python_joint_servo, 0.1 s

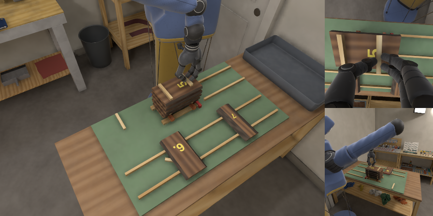R joints 124 30 -112 131 -69 19 74, 560 -89 223, 0 -2 -100, -42 91 -2, 8, tips 0 -16 176, 15 14 178, -15 15 178. Torso joints 705. Base. Camera 1326 -325 1032, -59 9 -80, 14 99 1
arm.servo_j([2.156, 0.527, -1.956, 2.285, -1.206, 0.325, 1.288])
arm.gripper.move(0.008)
arm.move_thumb(0.000, -0.016, 0.176)
arm.move_index(0.015, 0.014, 0.178)
arm.move_middle(-0.015, 0.015, 0.178)
torso.move(0.705)
base.move(0.000, 0.000, 0.000)

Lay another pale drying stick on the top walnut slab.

arm.servo_j([2.130, 0.499, -1.950, 2.283, -1.189, 0.301, 1.322])
arm.gripper.move(0.000)
arm.move_thumb(0.000, 0.007, 0.164)
arm.move_index(0.015, -0.007, 0.169)
arm.move_middle(-0.015, -0.003, 0.170)
base.move(0.000, 0.000, 0.001)
